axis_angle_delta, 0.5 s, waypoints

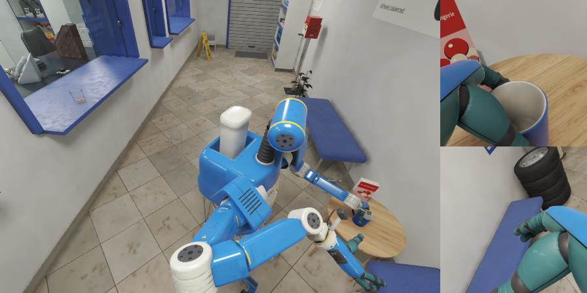R 469 -167 1069, 63 69 -35, 64 -72 -28, 96, tips 15 -12 123, 21 106 124, 4 106 125. L 613 466 569, 49 -5 -87, -19 -98 -6, 96, tips 15 14 122, 21 -105 124, 5 -107 126. Base. Camera 229 -606 1665, -42 63 -66, 81 59 4

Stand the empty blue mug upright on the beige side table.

right position: 0.0 0.0 0.0; rotation: 0.18 -0.98 0.02 0.1
left position: -3.3 0.3 7.0; thumb: 0.0 -0.1 0.0; index: 0.1 -0.1 -0.1; middle: 0.0 0.0 0.0
base: 0.0 0.0 0.0
